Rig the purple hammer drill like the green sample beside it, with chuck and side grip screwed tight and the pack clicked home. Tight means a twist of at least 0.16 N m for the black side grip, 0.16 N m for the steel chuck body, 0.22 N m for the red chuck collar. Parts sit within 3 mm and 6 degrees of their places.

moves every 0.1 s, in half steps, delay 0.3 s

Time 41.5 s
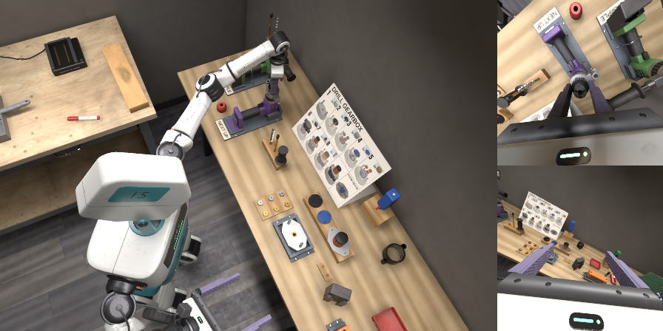C564 R511763281581537545556472422128e453799207 L535829499500600501510499600041e473788465

L500500500500610500500
L499500498501608502500
L499500498501608502500
L499500498500608500500
L499500498498608501500
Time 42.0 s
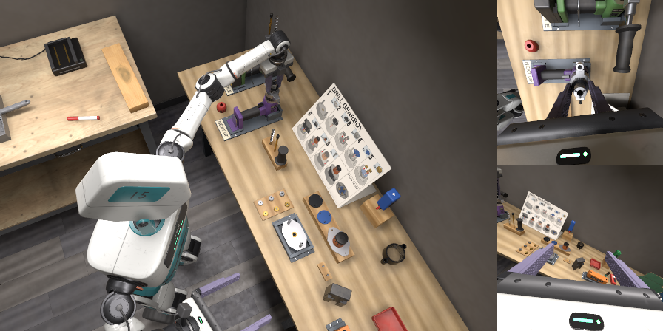C564 R511763281581537545556472422128e453799207 L535829499501600500590499544041e473788465

L499500498498608501500
L499500498500608500500
L499500498500608500500
L499500498500608500500
L499500498501608502500
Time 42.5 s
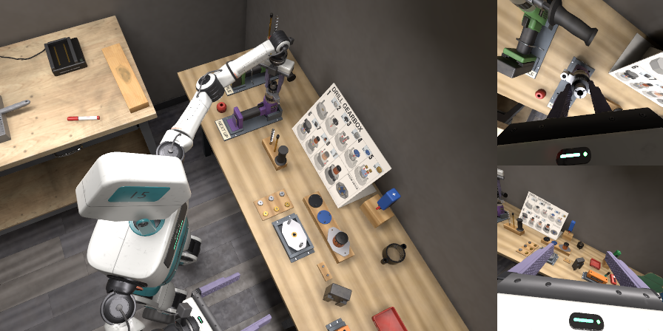C564 R511763281581537545556472422128e453799207 L535830499500600500585500447041e473788465

L499502498501608502500
L499502498500608500500
L499502498500608500500
L499502498501608502500
L499502498501608502500
